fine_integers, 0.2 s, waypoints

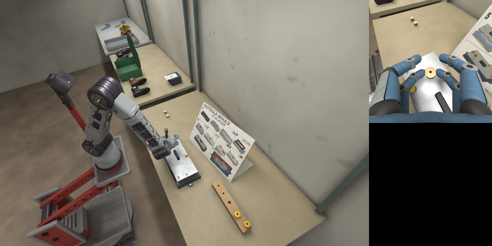R 695 -82 135, 39 71 -59, 88 -47 2, 35, tips 18 -25 146, 18 25 147, -18 18 147, -18 -19 147. Base. Camera 539 -878 1035, 22 68 -69, 91 -41 -11
69527,-8235,13547,-21027,-12775,-10825,3478,1837,-2540,14626,1842,2539,14651,-1842,1831,14748,-1842,-1905,14708,0,0,0

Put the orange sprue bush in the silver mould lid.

68811,-5921,11463,-20290,-13240,-10584,3511,1837,-2537,14629,1842,2530,14655,-1842,855,14431,-1842,-931,14392,2,8,0
